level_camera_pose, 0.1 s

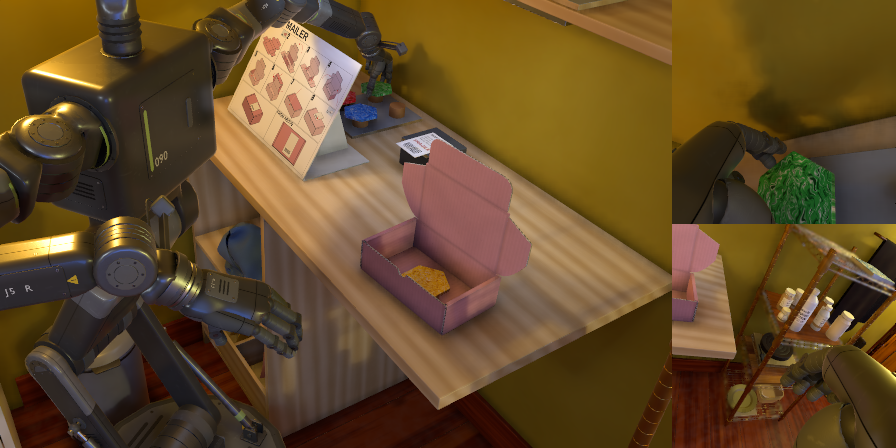R -82 666 673, 17 97 19, 98 -17 -1, 80, tips 15 -1 124, 21 94 126, 4 95 126, -13 95 122, -28 96 107. L 151 845 1858, -7 100 4, -49 0 -87, 89, tips 15 5 124, 24 -103 125, 6 -95 125, -10 -40 66, -21 -39 60. Base. Camera 1797, 2 58 81, 100 -4 0
R480667418517597519598483499080t500500500i500500500m500500500r500500500l500500500 L538711714493600504451500413089t500500500i500500500m500500500r500500500l500500500 B500500500

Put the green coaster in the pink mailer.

Rr500501500l500501500 L538711714493600504451500413069t500482501i500506502m500506500r500500497l500500497
